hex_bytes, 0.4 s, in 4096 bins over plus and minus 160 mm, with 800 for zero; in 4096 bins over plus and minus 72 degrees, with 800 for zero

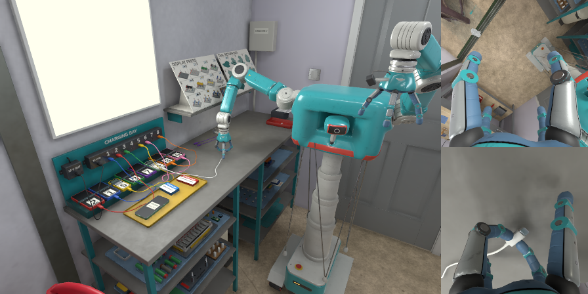R 10 719 1476, 0 100 1, 100 0 -4, 11, tips 0 -12 111, 86 0 117, 0 13 111, -81 0 120. L 482 254 739, -1 100 0, -83 -1 56, 126, tips 0 73 123, 73 0 123, 0 -73 123, -73 0 123. Base. Camera 741, -1 42 91, 100 2 0

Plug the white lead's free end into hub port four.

7FA81B5EC8258AF5A5FFF800800800800800800800800800800800800800800800800800800000800800800800800800800800800800800800800800800
